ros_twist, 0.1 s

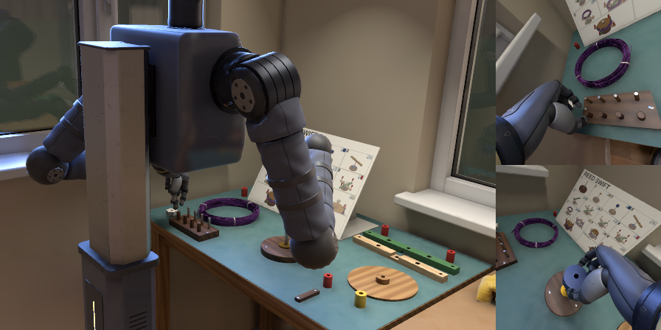R 412 30 153, -19 28 -94, 85 53 -1, 31, tips 14 14 124, 15 74 125, 6 45 62, -10 42 56, -22 42 51. L 268 356 73, 0 0 -100, -88 -47 0, 10, tips 15 -29 124, 15 -64 126, 6 -44 75, -10 -40 67, -21 -39 60. Base. Camera -588 -953 658, 63 73 -28, 76 -64 4

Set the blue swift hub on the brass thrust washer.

right_twist: {linear: {x: 0.001, y: 0.003, z: -0.029}, angular: {x: 0.00, y: 0.00, z: 0.00}}
right_gripper: {position: 0.015}
right_thumb: {thumb_x: 0.000, thumb_y: 0.000, thumb_z: 0.000}
right_index: {index_x: 0.000, index_y: 0.000, index_z: 0.000}
right_middle: {middle_x: 0.000, middle_y: 0.000, middle_z: 0.000}
right_ring: {ring_x: 0.000, ring_y: 0.000, ring_z: 0.000}
right_little: {little_x: 0.000, little_y: 0.000, little_z: 0.000}
left_twist: {linear: {x: 0.000, y: 0.000, z: 0.000}, angular: {x: 0.00, y: 0.00, z: 0.00}}
left_gripper: {position: 0.010}
left_thumb: {thumb_x: 0.000, thumb_y: 0.000, thumb_z: 0.000}
left_index: {index_x: 0.000, index_y: 0.000, index_z: 0.000}
left_middle: {middle_x: 0.000, middle_y: 0.000, middle_z: 0.000}
left_ring: {ring_x: 0.000, ring_y: 0.000, ring_z: 0.000}
left_little: {little_x: 0.000, little_y: 0.000, little_z: 0.000}
cmd_vel: {linear: {x: 0.000, y: 0.000}, angular: {z: 0.00}}
